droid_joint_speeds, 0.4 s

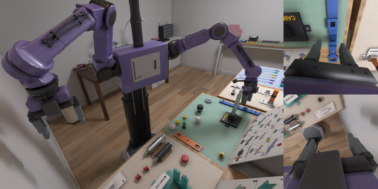R joints 159 -10 -49 103 48 -85 -28, 400 -471 397, 0 0 -100, 0 -100 0, 94. L joints 128 43 -15 79 -1 -41 -23, 475 573 84, 11 -1 -99, -2 100 -1, 51. Torso joints 788. Base. Camera 798 -388 682, -76 38 -53, 50 86 -10

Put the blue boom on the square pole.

[0.00, 0.01, 0.00, 0.00, 0.00, 0.00, 0.00, 0.00, -0.26, -0.05, 0.07, -0.22, 0.15, -0.18, 0.27, 0.45, 0.000, 0.000, 0.000, 0.000]
